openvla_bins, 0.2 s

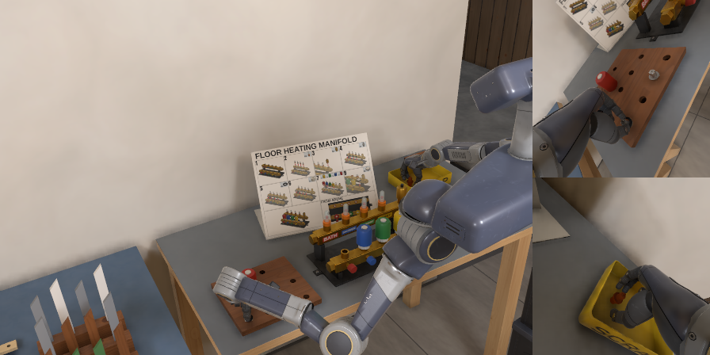R 549 11 2109, 5 76 64, -48 -55 69, 39, tips 15 20 124, 24 75 126, 6 74 125, -10 41 64, -22 40 58. L -51 377 1541, 7 86 50, -6 51 -86, 2, tips 15 -34 124, 16 -59 126, 6 -44 72, -10 -40 63, -21 -39 57. Base. Camera 1129, -7 -86 -51

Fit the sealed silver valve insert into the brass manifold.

128 121 124 128 128 128 104 128 128 128 128 128 128 128 128 128 128 128 128 128 128 128 128 128 128 128 128 128 0 129 128 128 128 128 128 128 128 127 128 128 127 128 128 127 128 128 128
